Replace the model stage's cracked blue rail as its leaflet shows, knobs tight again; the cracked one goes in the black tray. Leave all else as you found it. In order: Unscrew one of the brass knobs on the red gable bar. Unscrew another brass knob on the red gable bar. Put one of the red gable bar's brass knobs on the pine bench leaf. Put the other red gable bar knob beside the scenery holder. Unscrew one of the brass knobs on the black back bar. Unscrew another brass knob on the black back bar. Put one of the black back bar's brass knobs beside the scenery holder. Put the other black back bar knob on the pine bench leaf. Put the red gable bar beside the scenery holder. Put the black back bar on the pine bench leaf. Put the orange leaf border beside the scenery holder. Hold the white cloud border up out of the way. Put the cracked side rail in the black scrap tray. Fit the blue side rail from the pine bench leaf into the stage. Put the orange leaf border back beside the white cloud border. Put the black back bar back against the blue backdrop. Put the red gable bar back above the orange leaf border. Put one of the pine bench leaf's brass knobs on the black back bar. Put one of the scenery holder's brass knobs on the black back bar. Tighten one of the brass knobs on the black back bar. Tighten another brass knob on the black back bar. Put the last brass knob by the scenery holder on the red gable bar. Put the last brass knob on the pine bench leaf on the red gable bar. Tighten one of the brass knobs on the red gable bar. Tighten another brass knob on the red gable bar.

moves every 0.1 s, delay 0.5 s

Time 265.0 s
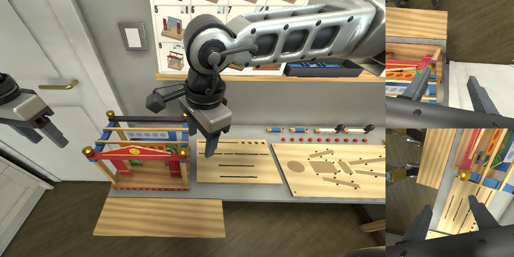C547 R508571303499600500448499585063e582513306 L409571304500600501401500513064e371530242 E493547

R499500500
hold
hold
hold
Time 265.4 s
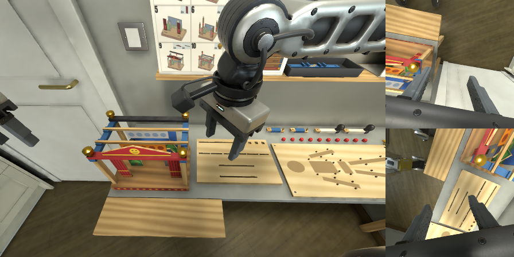C547 R516567299500600500444500583063e588512303 L401567301501600500400501506064e370530237 E493547

hold
hold
hold
hold
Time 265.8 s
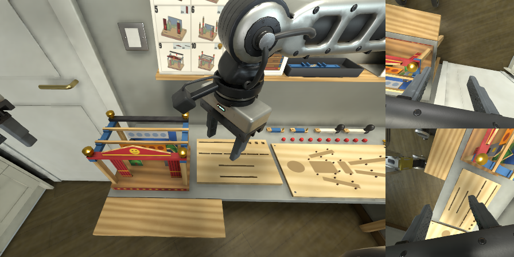C547 R516567299500600500443500582063e588512303 L401567301500600500400500506064e370530237 E493547

hold
hold
hold
hold
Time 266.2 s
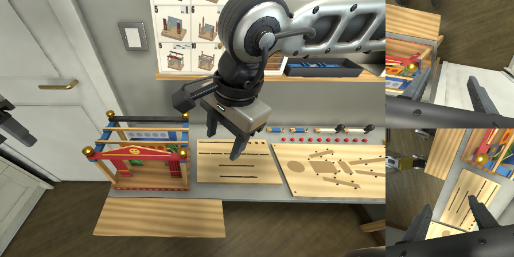C547 R516567299500600500443500582063e588512303 L401567301500600500400500507064e370530237 E493547

hold
hold
hold
hold
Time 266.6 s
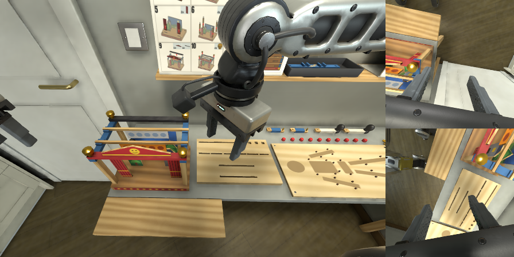C547 R516567299500600500443500582063e588512303 L401567301500600500400500507064e370530238 E493547

done
